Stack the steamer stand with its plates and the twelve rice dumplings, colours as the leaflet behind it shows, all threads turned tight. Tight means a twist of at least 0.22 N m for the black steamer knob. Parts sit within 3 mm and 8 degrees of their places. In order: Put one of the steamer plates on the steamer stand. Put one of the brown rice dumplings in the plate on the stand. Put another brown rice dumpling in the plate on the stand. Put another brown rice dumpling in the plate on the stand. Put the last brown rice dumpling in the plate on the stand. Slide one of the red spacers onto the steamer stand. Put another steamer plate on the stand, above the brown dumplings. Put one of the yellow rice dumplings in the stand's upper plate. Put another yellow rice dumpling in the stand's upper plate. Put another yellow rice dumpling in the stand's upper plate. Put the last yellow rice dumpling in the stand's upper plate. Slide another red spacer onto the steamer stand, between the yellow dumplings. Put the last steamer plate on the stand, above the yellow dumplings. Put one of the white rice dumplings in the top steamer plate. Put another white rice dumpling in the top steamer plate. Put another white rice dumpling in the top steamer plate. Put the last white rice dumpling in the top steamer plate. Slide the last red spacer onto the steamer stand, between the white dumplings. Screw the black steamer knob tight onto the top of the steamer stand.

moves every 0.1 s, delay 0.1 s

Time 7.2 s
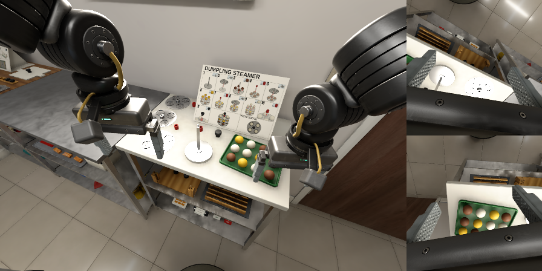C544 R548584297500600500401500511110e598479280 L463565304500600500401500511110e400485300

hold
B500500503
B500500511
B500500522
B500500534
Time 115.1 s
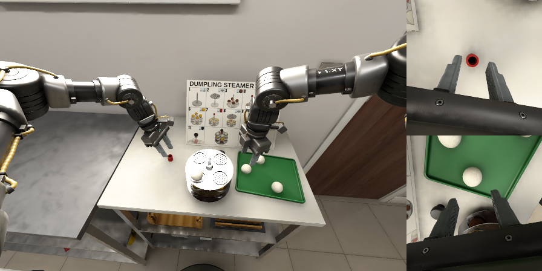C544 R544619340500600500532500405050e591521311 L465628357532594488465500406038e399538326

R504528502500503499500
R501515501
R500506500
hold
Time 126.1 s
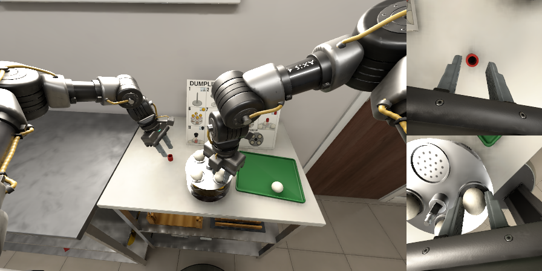C544 R515609316500600500573500432032e571514313 L465627357532594488465500406038e400538326

R500500500500500500518
hold
hold
hold
hold
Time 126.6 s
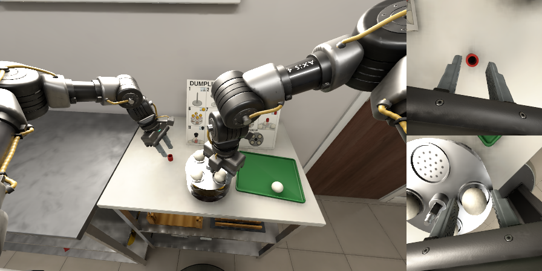C544 R515609316500600500573500432050e571514313 L465627357532594488465500406038e400538326

hold
R501494500
R501485500
R506480500
R515483501
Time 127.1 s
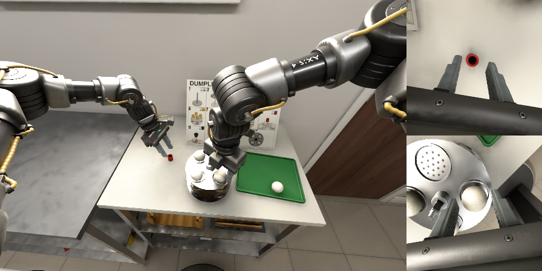C544 R515606316500600500573500432050e571512312 L465627357532594488465500406038e400538326

R529492502e527491493
R541502503
R550511504
R555516505
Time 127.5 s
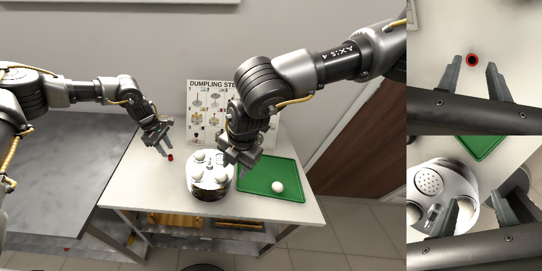C544 R528604317500600500573500432050e581509309 L465627357532594488465500406038e400538326

R555520504
R555522504e547514489
R554524504
R553526504
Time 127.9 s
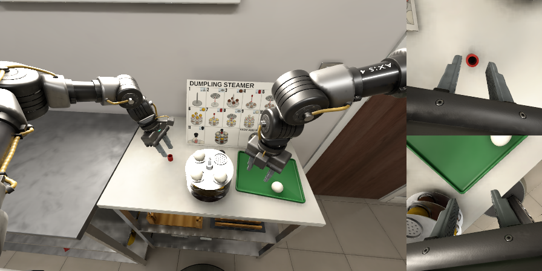C544 R549612318499600500573500432050e600514306 L465627357532594488465500406038e400538326

R549528503
R544529504
R533528503
R521525502
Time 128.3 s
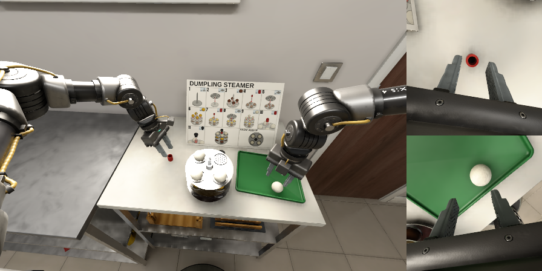C544 R568623320499600500573500432050e616523300 L465627357532594488465500406038e399538326

R510517500
R504509500
hold
hold
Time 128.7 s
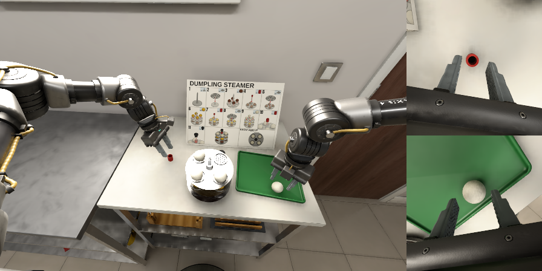C544 R572629320500600500573500432050e620529299 L465627357532594488465500406038e400538326

hold
R499509499
R499518499500500499500
R499522500e495513507
R499518500e496510505
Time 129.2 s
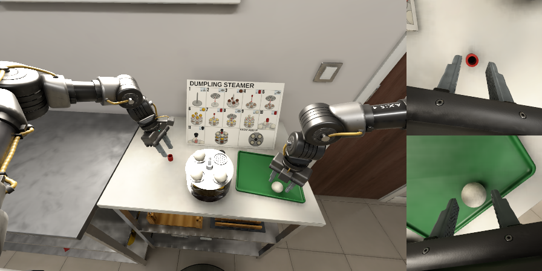C544 R571633320500600500573500432050e620531300 L465627357532594488465500406038e400538326

R500510500
hold
R500500500
R500500500501500500481
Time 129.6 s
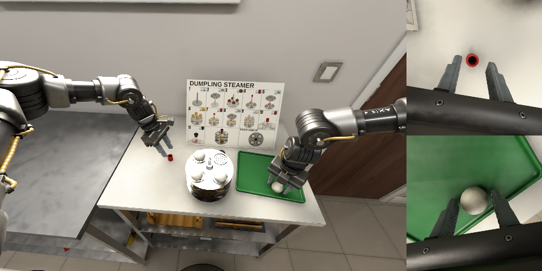C544 R571637320501600500573499432050e619534301 L465627357532594488465500406038e400538326

hold
hold
hold
R499494500
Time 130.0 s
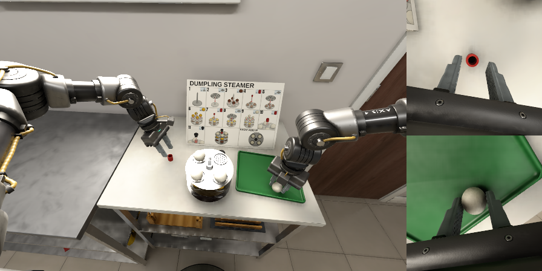C544 R571637320501600501573500432035e619534301 L465627357532594488465500406038e400538326

R497484500
R490473502
R480466505
R468464508
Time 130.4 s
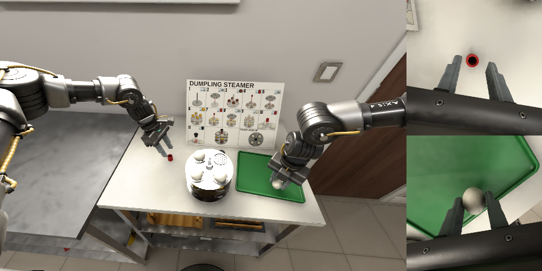C544 R569630320500600501573500432033e618530301 L465627357532594488465500406038e399538326

R460464510e467471511
R456466511
R455468512
R453470512
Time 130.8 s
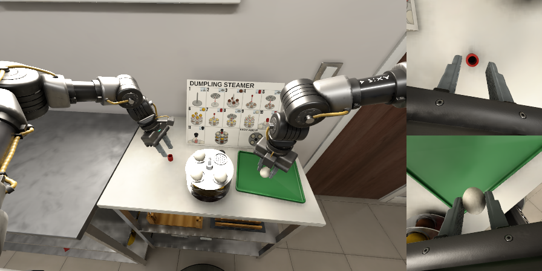C544 R554616324501600501573500432033e607520305 L465627357532594488465500406038e400538326

R452471512
R452474512
R451476513e453485506
R452482512e455489505
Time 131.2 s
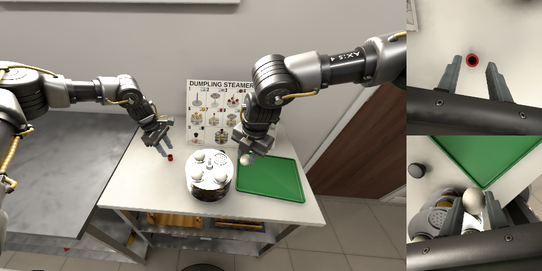C544 R535605330501600500573500432033e590513309 L465627357532594488465500406038e400538326

R455490511e457495505
R465502508e466505506 L502506500
R477514506e476510506 L504517500
R487520504 L506525499
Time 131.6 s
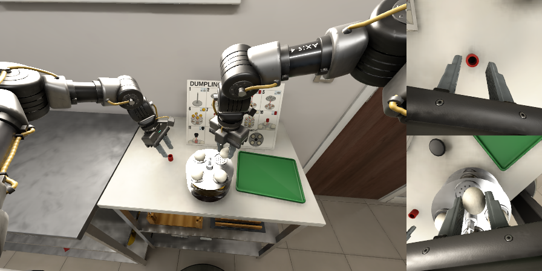C544 R519603334501600500573499432033e574511311 L465629357532594488465500406038e400539326

R495518502 L505524499
R499512500 L504517499
hold
R500502499
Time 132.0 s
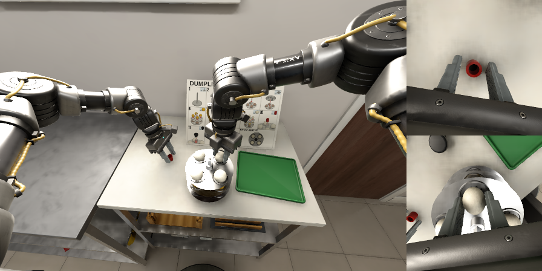C544 R517609334501600500573500432033e569515313 L467637357532594488465500406038e402544327

R500500500 L500499500
hold
hold
hold
